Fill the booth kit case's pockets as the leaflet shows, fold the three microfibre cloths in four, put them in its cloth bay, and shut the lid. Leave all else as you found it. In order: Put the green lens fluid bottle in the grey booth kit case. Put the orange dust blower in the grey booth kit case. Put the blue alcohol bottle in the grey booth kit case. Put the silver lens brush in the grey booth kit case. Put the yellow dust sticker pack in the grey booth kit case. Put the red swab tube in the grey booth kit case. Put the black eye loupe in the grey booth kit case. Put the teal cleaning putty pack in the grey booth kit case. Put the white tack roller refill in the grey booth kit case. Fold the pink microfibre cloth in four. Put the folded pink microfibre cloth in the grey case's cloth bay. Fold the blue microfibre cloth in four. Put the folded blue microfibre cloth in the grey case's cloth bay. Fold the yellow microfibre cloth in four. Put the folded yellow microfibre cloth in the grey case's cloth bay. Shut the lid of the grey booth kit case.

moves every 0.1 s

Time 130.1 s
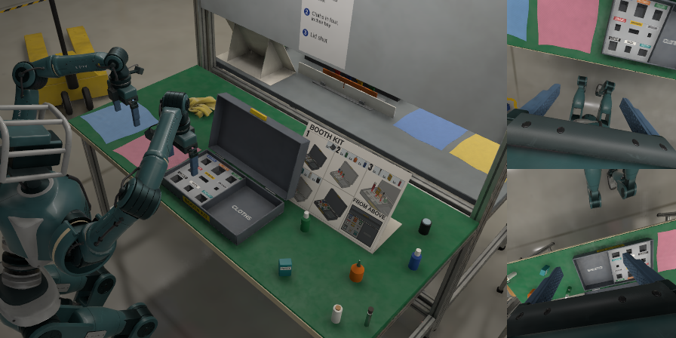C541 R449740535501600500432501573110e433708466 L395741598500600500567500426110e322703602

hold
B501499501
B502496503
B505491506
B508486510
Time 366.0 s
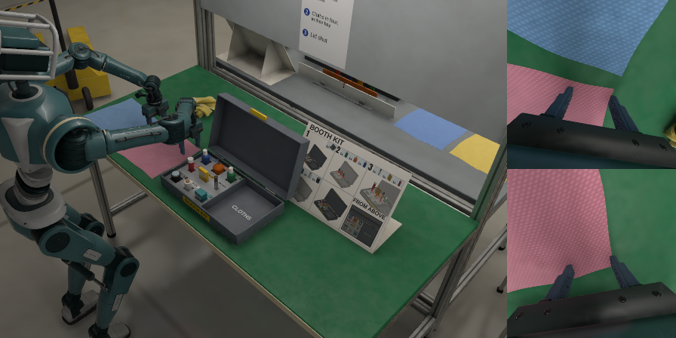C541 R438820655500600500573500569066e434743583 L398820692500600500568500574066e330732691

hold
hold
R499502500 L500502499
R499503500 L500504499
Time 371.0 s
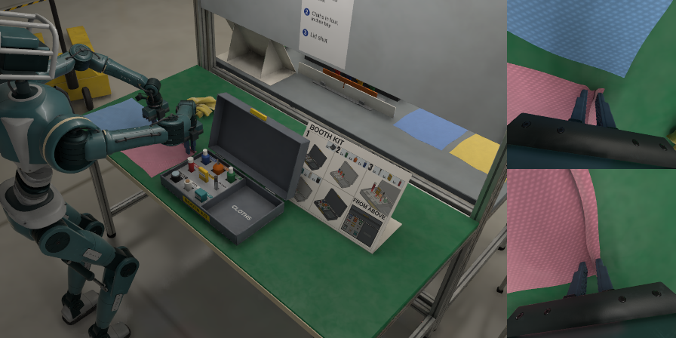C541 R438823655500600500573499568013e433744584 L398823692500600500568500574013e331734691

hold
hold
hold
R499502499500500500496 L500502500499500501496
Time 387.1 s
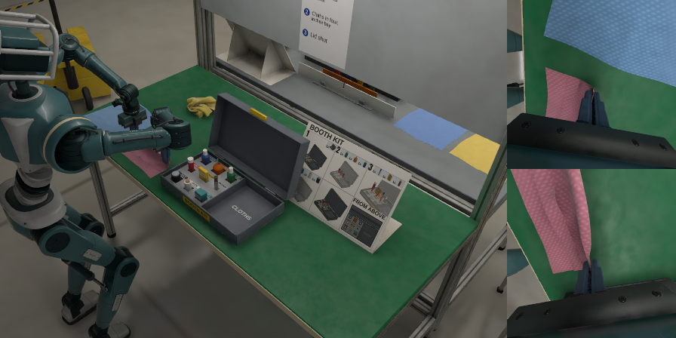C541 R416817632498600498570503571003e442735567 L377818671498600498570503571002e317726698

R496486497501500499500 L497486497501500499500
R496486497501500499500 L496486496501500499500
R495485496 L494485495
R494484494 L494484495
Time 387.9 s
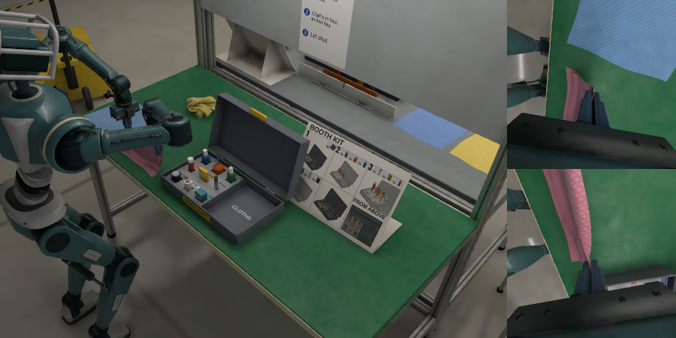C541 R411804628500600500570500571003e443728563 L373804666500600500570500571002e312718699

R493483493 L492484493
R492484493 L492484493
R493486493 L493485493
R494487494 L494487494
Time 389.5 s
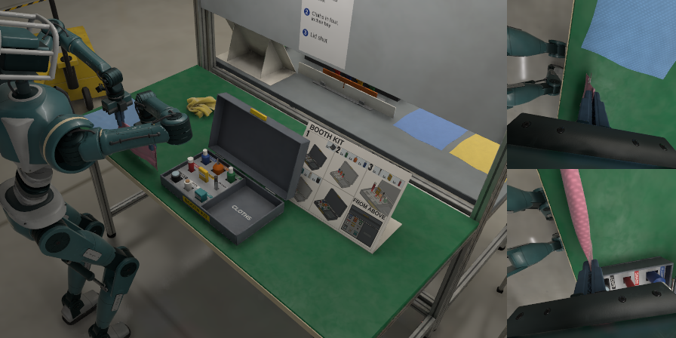C541 R407794623500600500570500571003e443724560 L368795662500600500570501571002e308712699

hold
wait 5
R499500499 L499501499
R498501498 L498501498
R497502496 L496503496
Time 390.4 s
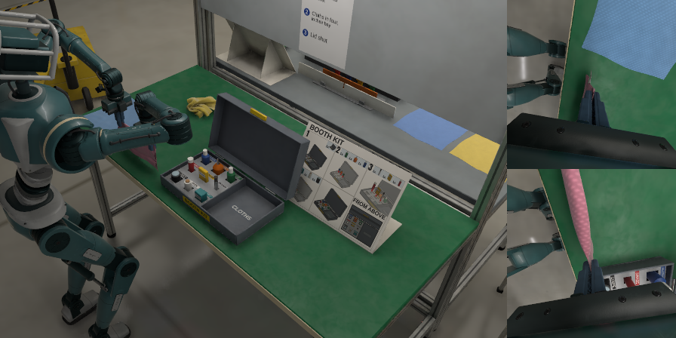C541 R406794623500600500570500571003e443724560 L368795662500600500570501571002e308712699

R495504495 L495504495
R494505494500501500500 L494505494
R495506494499501500500 L495506495
R497507496498500501500e500499501 L496507496499501501500
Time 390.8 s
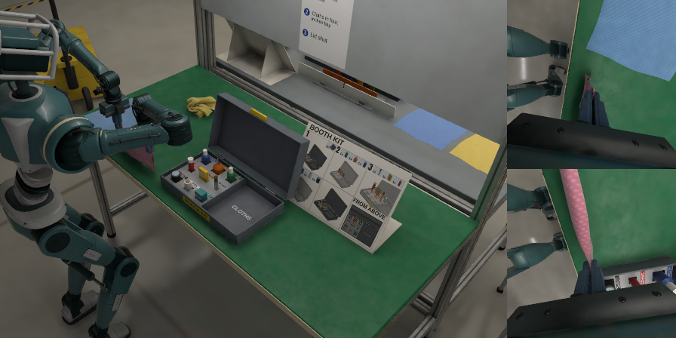C541 R404796621500600499571501571003e443725559 L365797660500600500570500571002e308713699

R498508498498500502500 L498508498497501503500
R501509501497500503500 L501509501496500504500
R503511503496500504500 L504510504496500504500
R506512506495500505500 L506512506495500505500e509508499
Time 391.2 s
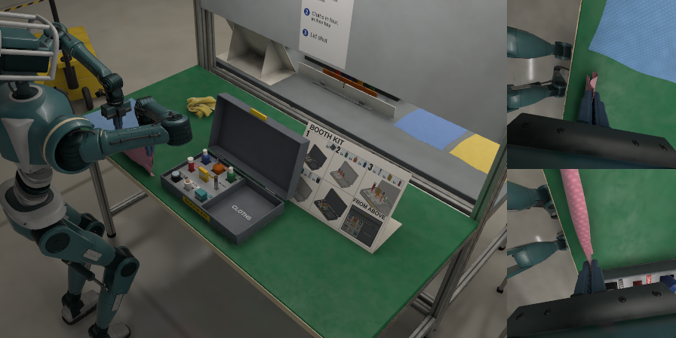C541 R404800621495600495571507571003e443726561 L366801660495600495571507570002e309716700

R508513508495500506500 L508513508495500505500
R510513510494500507500 L510514509494500506500
R511514511494500507500 L510514510494500506500
R511514511494500506500 L511513511494500506500
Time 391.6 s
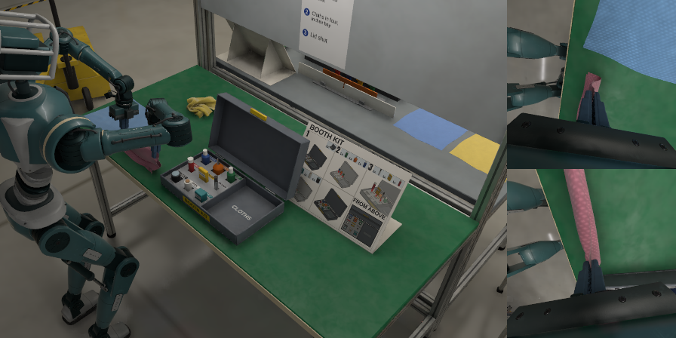C541 R408806625486598486569520569003e442731566 L369807663486598486570519569002e314721699

R510514511494500505500 L511513511494500506500
R510513511495500505500 L511514511494500506500
R511513511495500506500 L510514511495500506500
R511513510495500506500 L510513510495500505500
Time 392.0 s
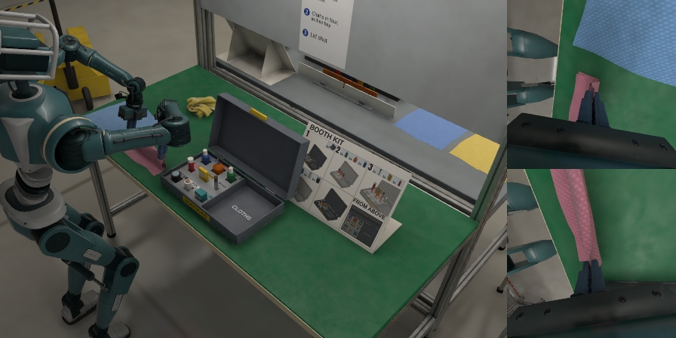C541 R412811629479596479568529568003e440736572 L373812668479595479568530567002e319729697

R510513510495500505500 L510512510495500505500
R510512509496500504500 L510511510496500505500
R509510509496500504500 L509510509496500504500
R509509508496500504500 L509508509496500503500
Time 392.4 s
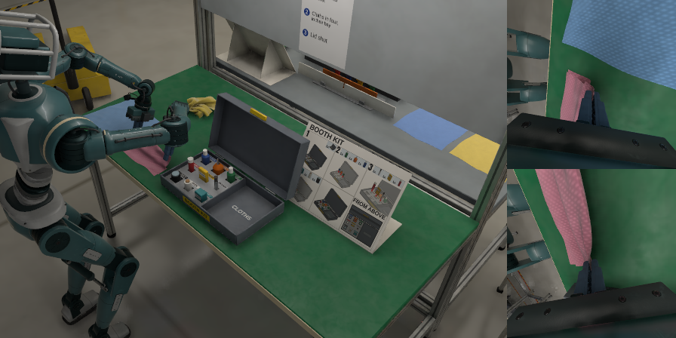C541 R417816633471592472565540565003e437741578 L378817672471591472565540564002e325735694

R508508508497500503500 L508508509497500503500
R508507507497500502500 L508507508498500503500
R507506507498500502500 L507506506498500503500
R505505505498500502500 L505504505498500502500
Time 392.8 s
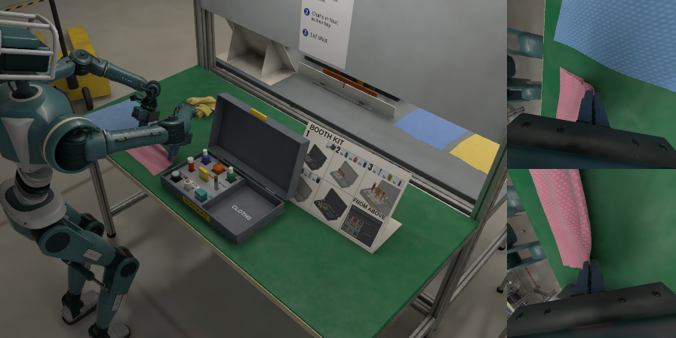C541 R420819637468589468563546563003e433744584 L381820675467589468563546563002e330740691

L503503503
R501501501
hold
hold
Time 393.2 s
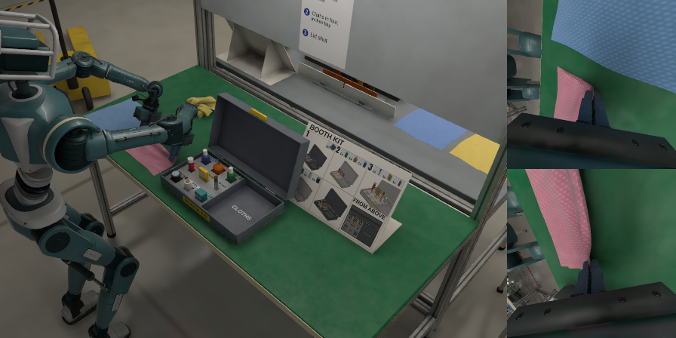C541 R421820637467588467563547562003e432745586 L382821676467588467563547562002e331741690

hold
hold
R500499500500500500510 L499499500500500500510
R500499499500500500507 L499499500500500500508
R500498499500500500513 L500498500500500500516
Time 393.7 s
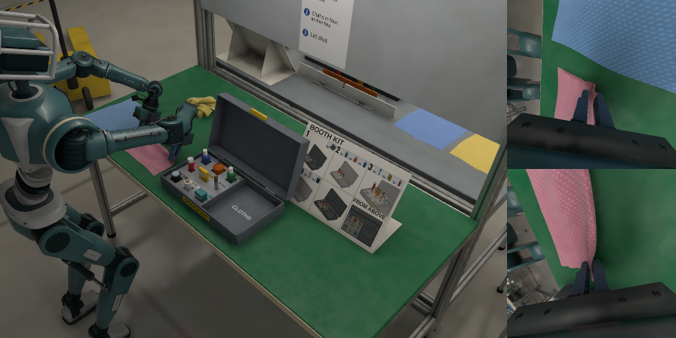C541 R421820637467588467563547562010e432745585 L382820676467588467563547562011e331741690

R500497500 L501498500
R501496502500500500507 L501497501500500500507
R503496503 L503495503
R505495505 L505494505
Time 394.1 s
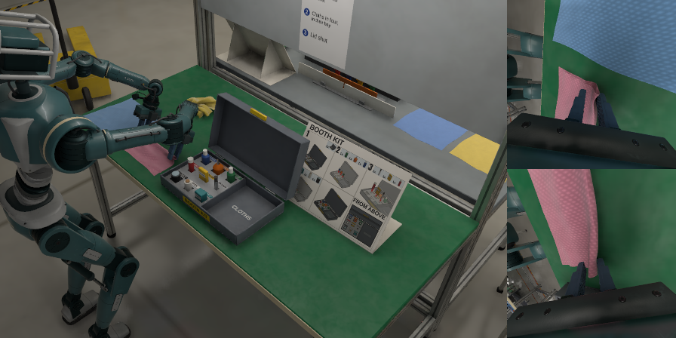C541 R422818638467588467563547562022e432745586 L383819677467588467563547562022e331740690

R506493507 L507493506
R507491508502500498505 L507491507502500498505
R507488507504500496500 L507488507504500496500
R508485507506500494503 L507486507506500494503
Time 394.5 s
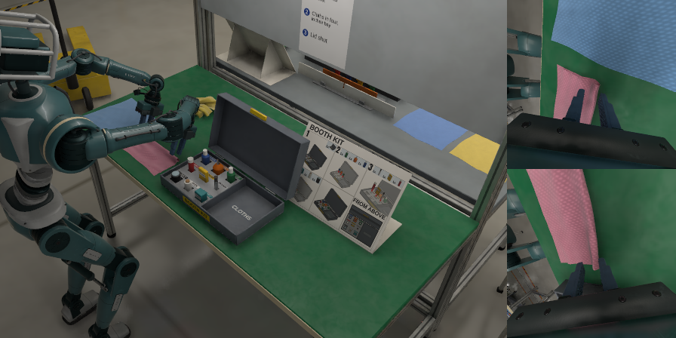C541 R424815641469590470564543564027e432742586 L385815680469590469564543563027e332738690

R506484506507500493500 L506484506507500493500
R504483504508500492504 L504483504508500492504
R502483501509500490500 L501483502509500491500
R499483498509500490503 L499484499510500490503
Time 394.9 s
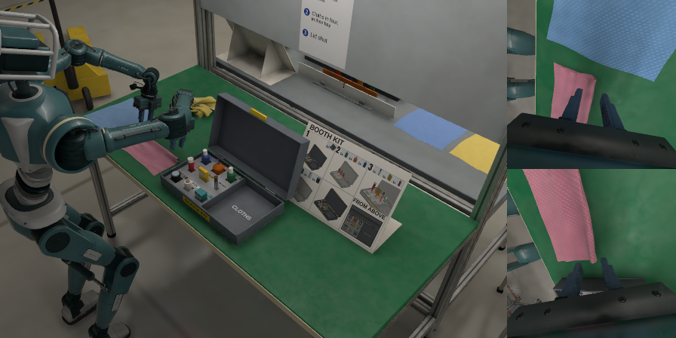C541 R426807642482597482568525568037e436736581 L387807681482597482569526568037e327730693

R496484496509500490500 L496484496510500490500e481474509
R495484495510500490503 L494484494510500490503
R494485494509500491500 L494485494509500491500
R495487495508500493500 L495488495507500492500
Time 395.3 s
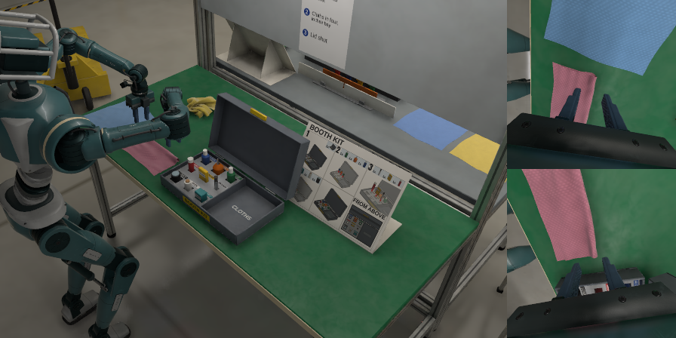C541 R423800640496600495570506571040e440729572 L385801679495600496571506570040e319720697

R497491497506500495500 L497492497505500494500
R498495498503501497500e501492495 L498495498503500497500
L499497499
hold
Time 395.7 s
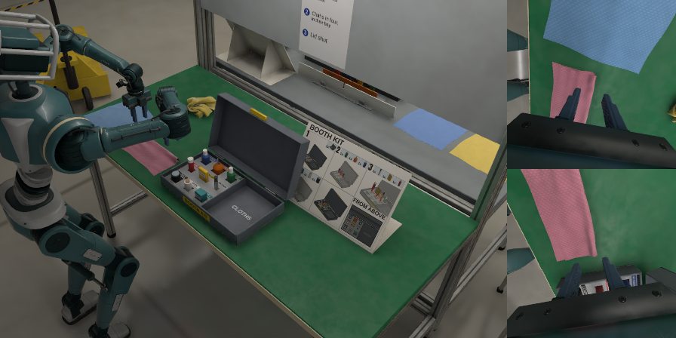C541 R423798639500600500571500570040e441725569 L384799678500600500571501570040e316717697

R500500500500499500500 L500500500500500500500
hold
R499502499500500500494 L499502499500500500494
R494511495 L494511494
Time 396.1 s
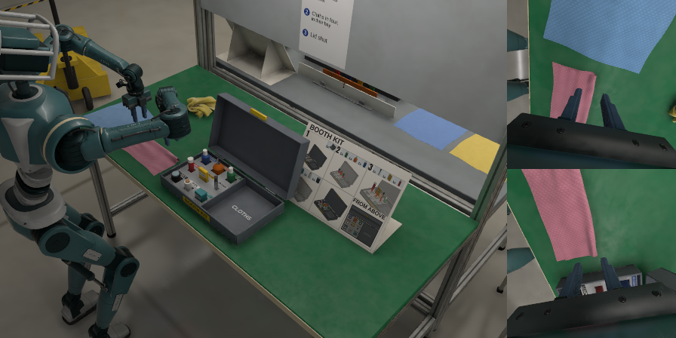C541 R422799639500600500571500571034e441726569 L384800678500600500571500570034e316717697

R489521490500500500494 L488521488500500500494
R486527487 L485527485
R486528487500500500494 L484527485500500500494
R486527487 L485527486
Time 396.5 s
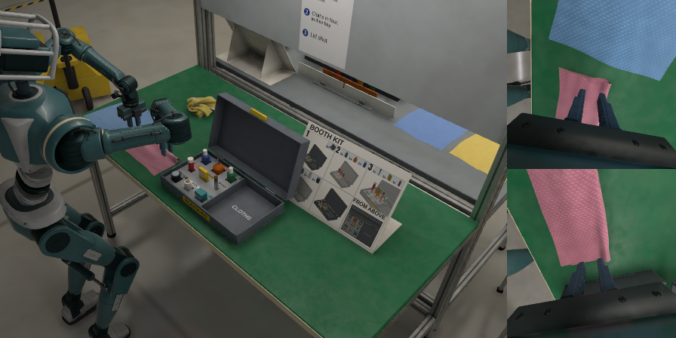C541 R417810634500600500571500571022e441730568 L378810672500600500571500570023e316721698

R486526488500500500494 L486526486500500500494e503508500
R490522491 L490522490
R495516496500500500497 L494516495500500500496
R498514498 L497514497
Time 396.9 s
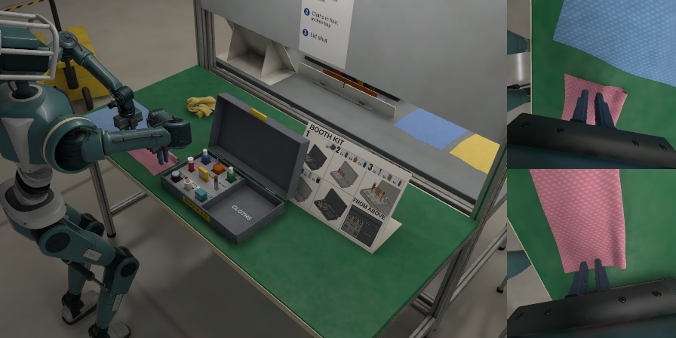C541 R414818631500600500571500571013e441734568 L374818668500600500571500571013e317724698

R498513498 L498513498
R499510499 L498510499
R500506500 L499506500
R500503500 L500503500
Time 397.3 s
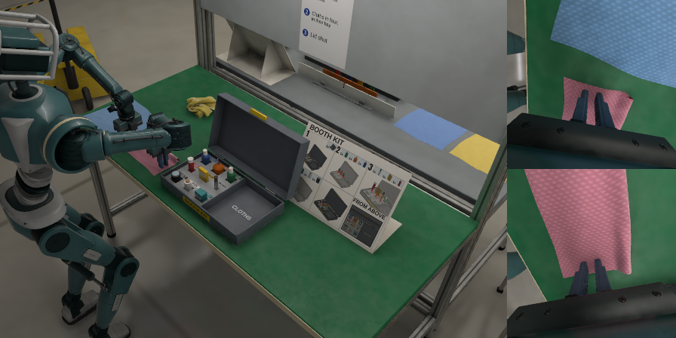C541 R413822631500600500571500571013e441737568 L373823668500600500571500571013e317727698

R500503500 L500503500
L500502500
R500501500
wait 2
L499502499
R500502500
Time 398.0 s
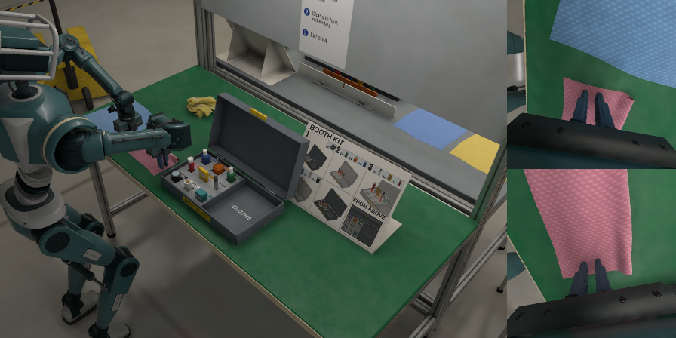C541 R413823631500600500571500571013e441737568 L373823668500600500571500571013e318727698

R498502498 L498502498
R497501497 L498502497
R496502496 L497502497
R496502496
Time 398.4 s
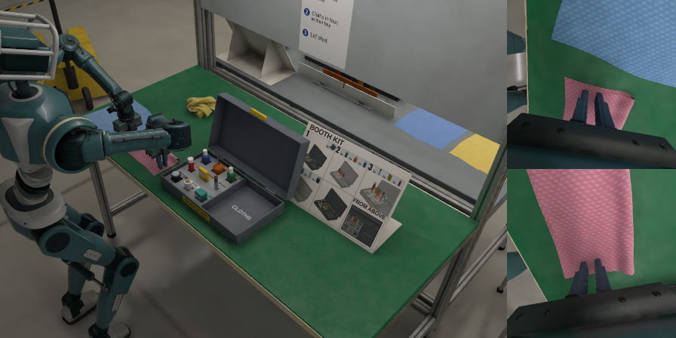C541 R412823630500600500571500571013e441737568 L373823667500600500571500571013e317727698

R495501495 L497502498
R495501495 L497502498
R496502495 L497502498
R496502496 L497502498
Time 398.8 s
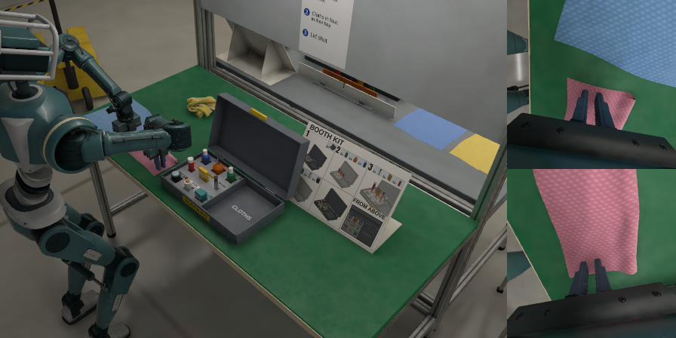C541 R410823628500600500571500571013e441737567 L372823667500600500571500571013e317727698

R496501496 L497502497
R496501496 L497502497
R497502497
hold
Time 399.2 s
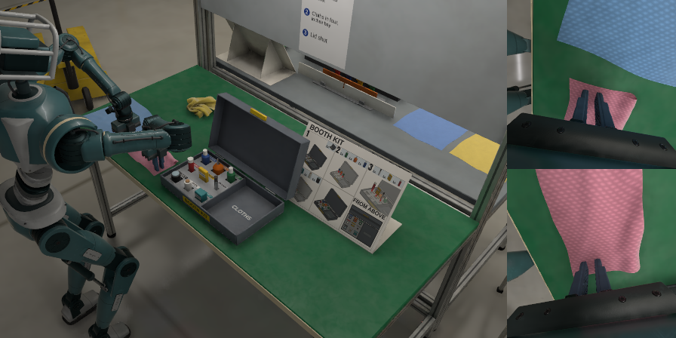C541 R409823627500600500571500571013e442737567 L372823666500600500571500570013e317727698

hold
R500500499 L498500499
R500497499 L498497499
R501492500 L498492500
